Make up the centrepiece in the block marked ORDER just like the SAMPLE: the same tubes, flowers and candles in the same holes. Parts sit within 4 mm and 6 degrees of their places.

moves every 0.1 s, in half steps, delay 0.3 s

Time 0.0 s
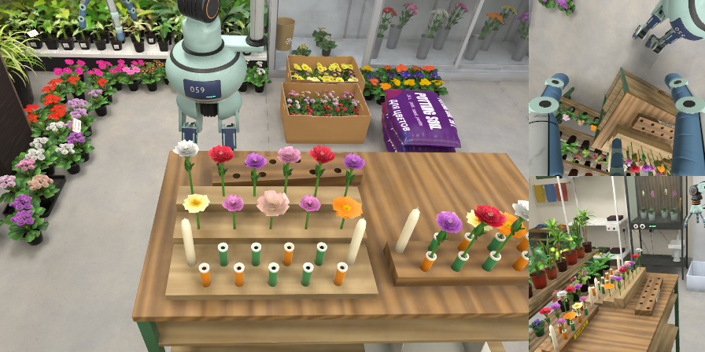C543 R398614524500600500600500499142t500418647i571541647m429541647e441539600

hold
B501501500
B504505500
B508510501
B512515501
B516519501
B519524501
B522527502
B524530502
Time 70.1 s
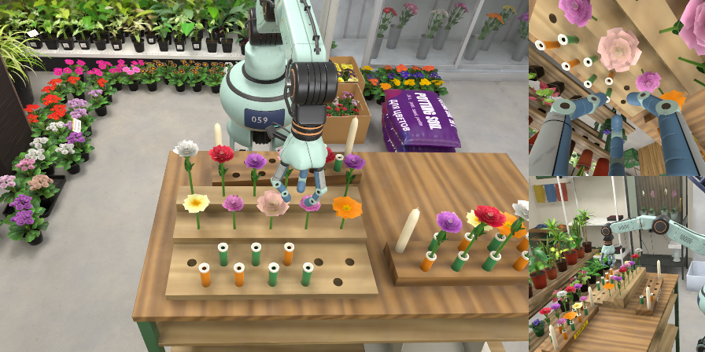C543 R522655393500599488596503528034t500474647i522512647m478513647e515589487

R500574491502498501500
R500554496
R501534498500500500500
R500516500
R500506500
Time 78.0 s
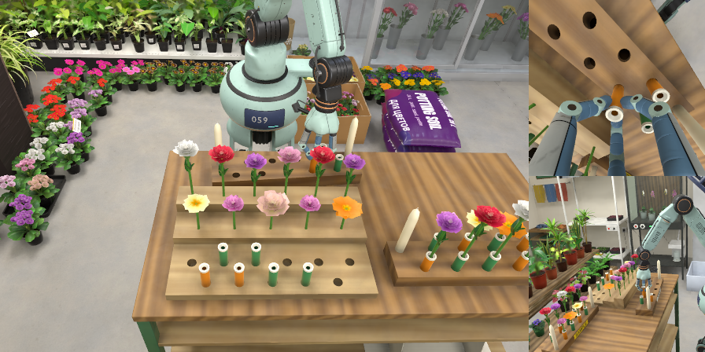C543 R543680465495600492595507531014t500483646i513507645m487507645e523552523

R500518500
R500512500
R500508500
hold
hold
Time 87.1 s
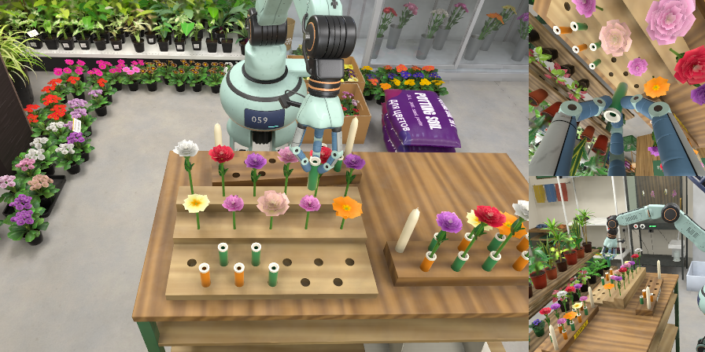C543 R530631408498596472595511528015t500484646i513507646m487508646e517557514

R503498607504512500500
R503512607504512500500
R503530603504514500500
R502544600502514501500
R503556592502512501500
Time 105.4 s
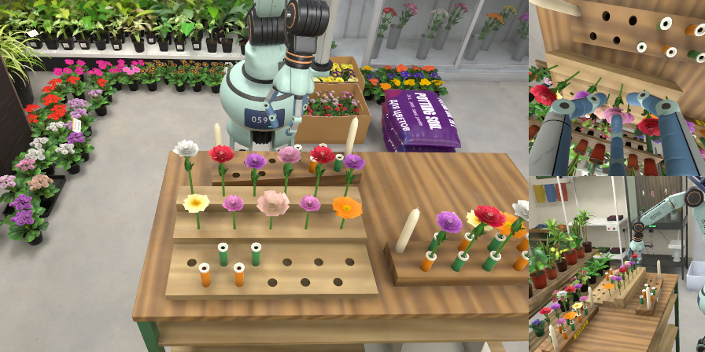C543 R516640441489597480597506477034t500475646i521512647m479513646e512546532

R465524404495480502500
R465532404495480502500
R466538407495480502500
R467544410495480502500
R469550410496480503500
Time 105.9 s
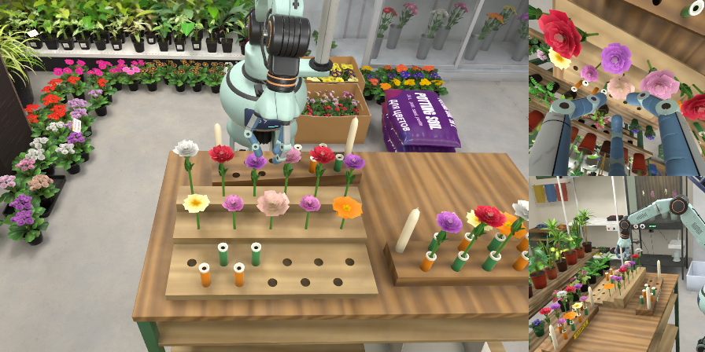C543 R506643414492597476600507496034t500474646i521512647m478513646e509559511

R468556412496480505500
R470560413494480504500
R471564420494480504500
R475570426495480502500
R481572442495482502500
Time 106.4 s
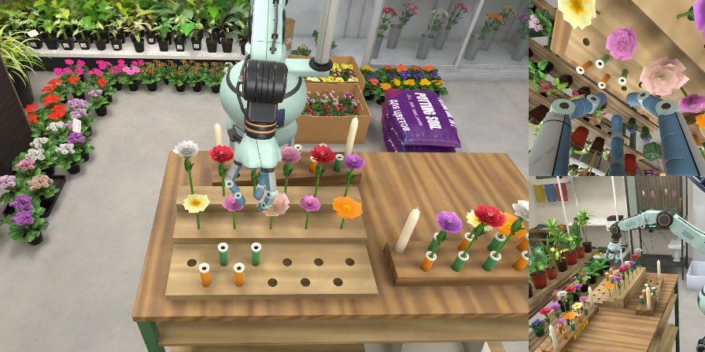C543 R497656390495596473598510515034t500474646i521512647m478513646e504582491

R486566460495486502500
R493550477496490503500
R498530490497494501500
R502516496
hold
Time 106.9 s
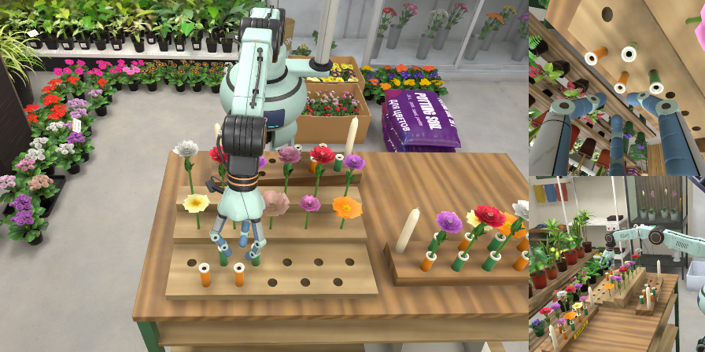C543 R491673375498595469594512531034t500474646i521512647m478513646e501607480

R500504500
hold
R500500500
hold
hold
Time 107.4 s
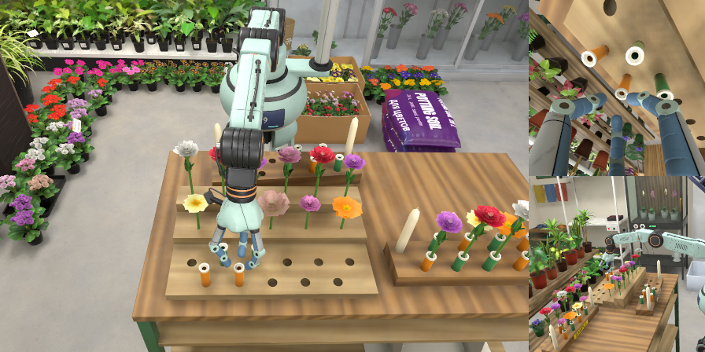C543 R491677374498595468594513532034t500474646i521512647m478513646e500608480

hold
R500508500
R502520501
R502534501
R500540500
R500538500
R500530500t500505500i496498500m503498500
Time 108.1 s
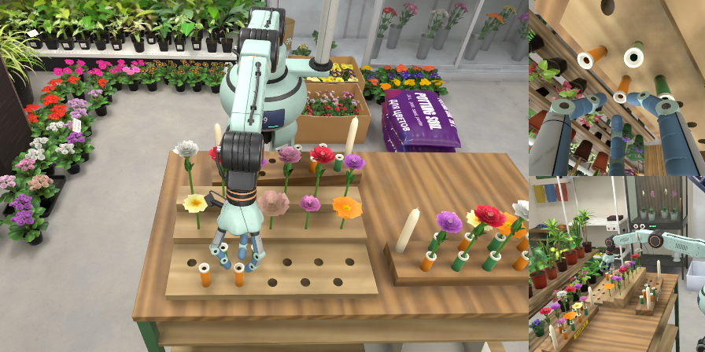C543 R492681374498595468594513532034t500474646i521512647m478513646e501609480

R501518498
R501510498m503498500
R500504500t500503499i495497498m504498499
Rt500499500i499500500m499500500
Rt500500501m501500500
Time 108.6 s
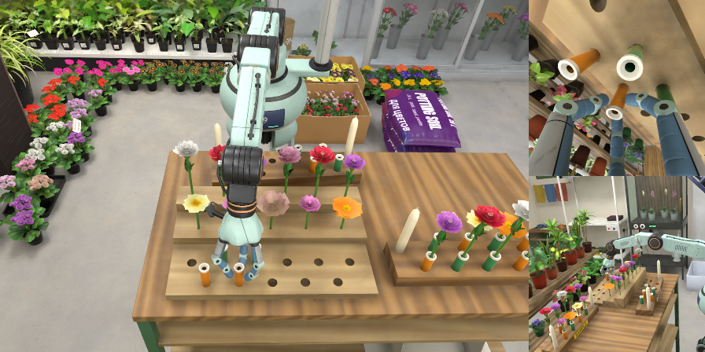C543 R492687374498595468594513532027t500479646i518511647m481511646e501612479

Rt500503501i497498501m503498501
hold
Rt500506499i496497500
Rt500504500i499499500m505497500
Rt500501500m505497500
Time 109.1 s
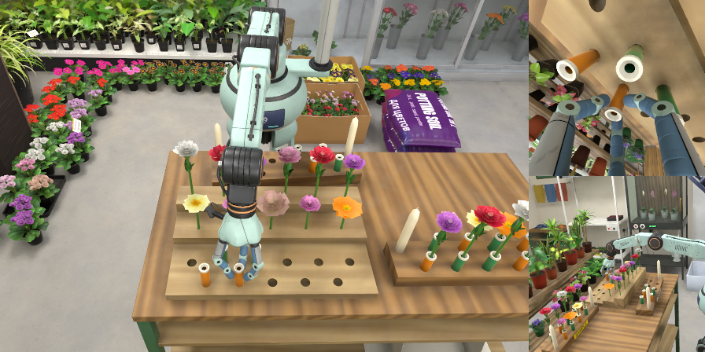C543 R492688374498595468594513532020t500481647i515509647m484509647e501612479

Rt500502499i496497499m503498499
Rt500506497i492495496m506497496
Rt500508496i490494495m507496495
hold
hold
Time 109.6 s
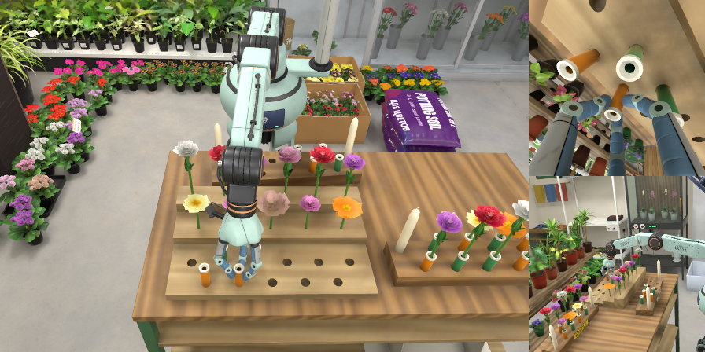C543 R492688374498595468594513532017t500483647i514508647m486508647e501612479

R500486500t500508497i491493495m508495496
R500472500t500510496i489492494m510494495
R500462500m510493494
R500452500t500510495
R500432504502504501500
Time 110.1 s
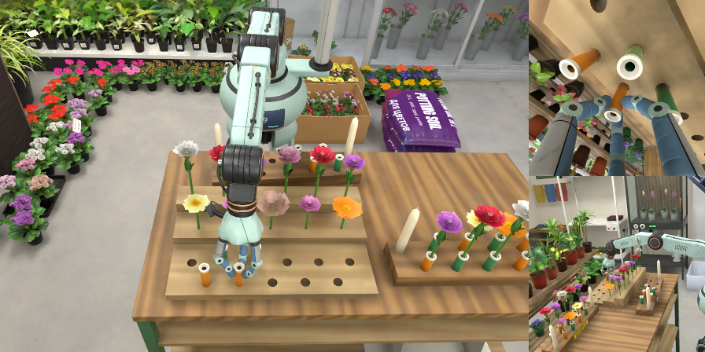C543 R492685374498595468594513532016t500484647i513508647m487508646e501611479

R501410512502508501500
R506402529501510498500
R510404544503512499500
R512408559503514499500t500510495i488491493m510493494
R513418566503514499500t500512494i487490491m512492493
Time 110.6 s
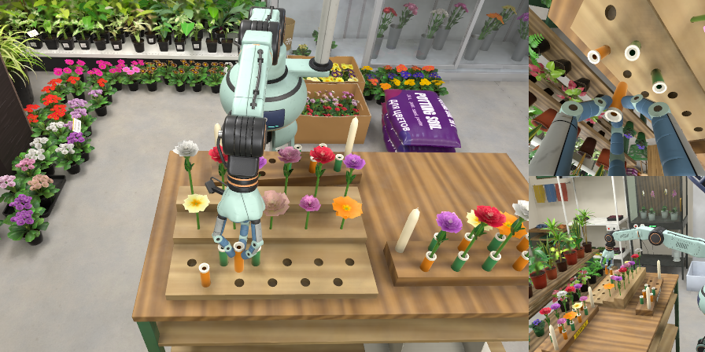C543 R492665377496595469595513528015t500484646i513508647m487508646e501598483

R514424573503512499500t500510496i488490493m510493495
R516432578503512499500t500512495i487490492m511492494
R518438584504514500500t500513494i486489491m513491492
R520442589504514500500t500514493i485489491m514491492
R519452593503514499500
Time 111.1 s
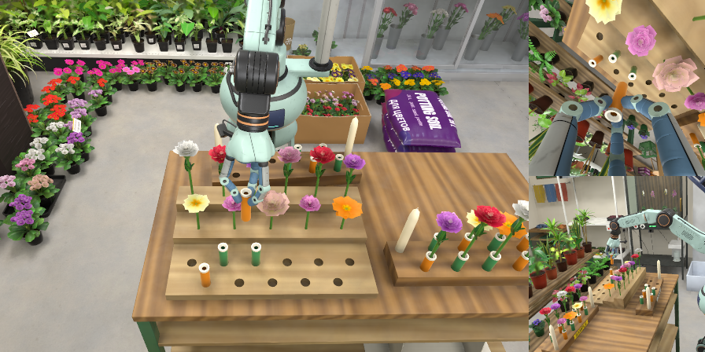C543 R496643395494595471598512516015t500484647i513508646m487508646e505570500

R519460597503514499500
R521472601504514500500
R523484601504514500500
R522498603503512499500
R522510603503512499500
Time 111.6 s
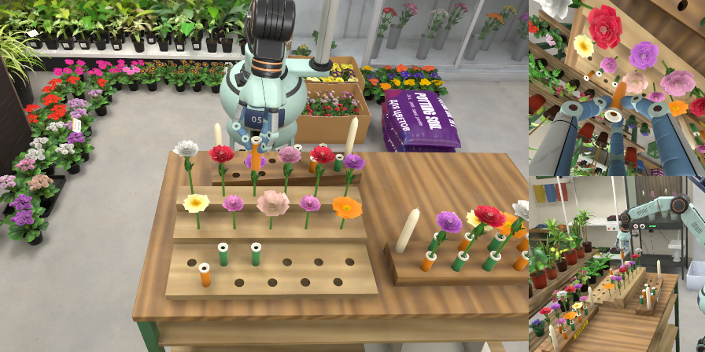C543 R501630421490596473599511503015t500484647i513508647m487508646e508550523

R521524601504514500500
R521536596504514500500i485488490m513490492
R519548591503514499500
R518558585503514499500
R516568578503514499500
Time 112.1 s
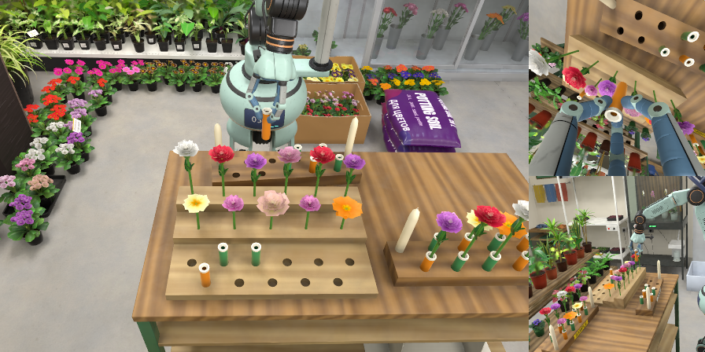C543 R507634448487596476599511491015t500484647i513508646m487508646e509541545

R515576571503514499500t500512494i488489492m511492494
R513582561503512499500t500513494i487488491m512491493
R511588552502512501500t500514493i486487490m513491492
R508582535500512500500
R505574522500510500500
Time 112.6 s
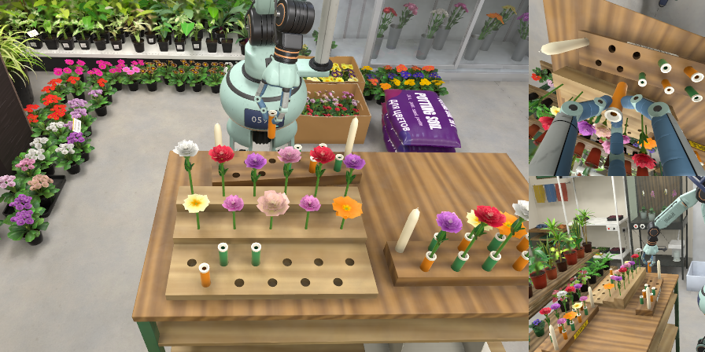C543 R512653469485597479597510478015t500484647i513508646m487507646e510539551

R503552512502506501500
R502532505501504498500t500512494i488489492m510492494
R500516500t500510495i490491494m507493496
R500506500500502500500
Rt500511495
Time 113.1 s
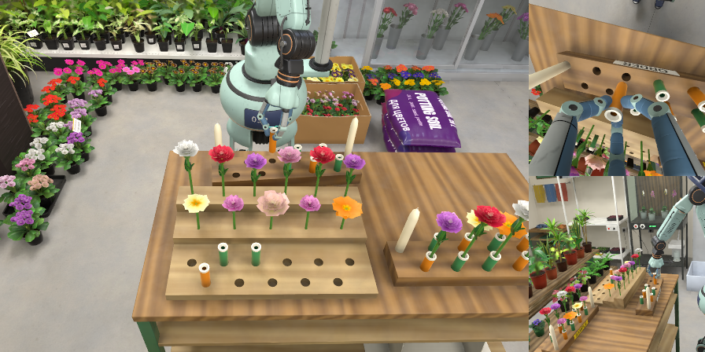C543 R513670475483597481595511470015t500484647i513507646m487507646e512542542

hold
hold
R500512500
R502526501502500501500
R504528502
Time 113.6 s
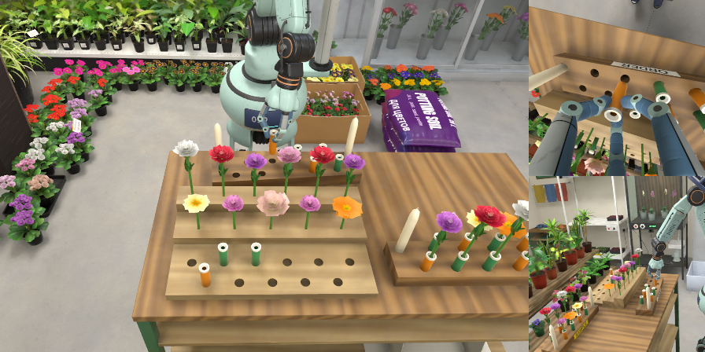C543 R513671475483597481595511470015t500483647i513507647m487507646e512542541

R503520499
R500516500
R500516500
R500514500
R500514500
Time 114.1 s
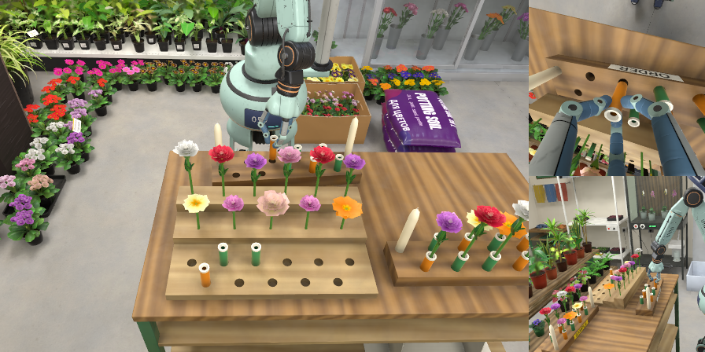C543 R514677476483597482595511470015t500483647i513507647m487507646e513544535

R500516500
R500520500
R500522500
R500522500
R500518500
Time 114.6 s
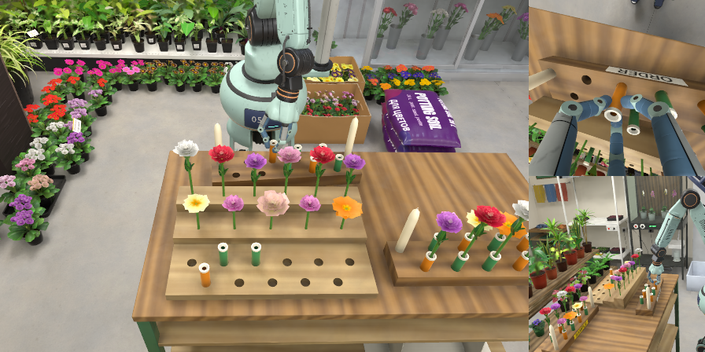C543 R514682476483597482595511470015t500483647i513507647m487507646e514546531

R500512500499498502500
R500506500t500512494i491490494m507494496
R500504500
hold
hold
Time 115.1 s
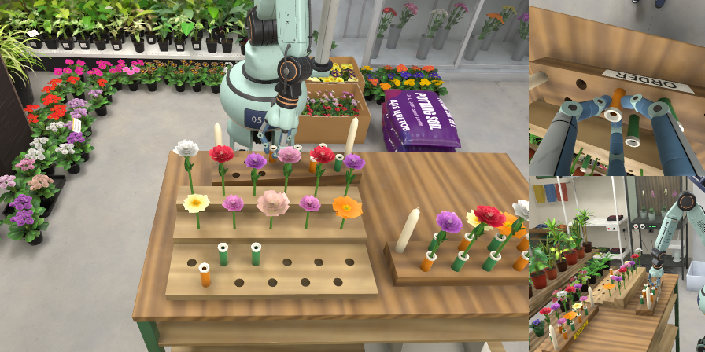C543 R514686476482597482595512470015t500483647i513507647m487507646e515548528

Rt500509496i492492495m506495497
Rt500503499i497497499m502498499
Rt500499500i501501500m499501500
Rt500497500i503502500m497502500
Rt500496500i504502500m496502500
hold
Ri504502500m497502500
hold
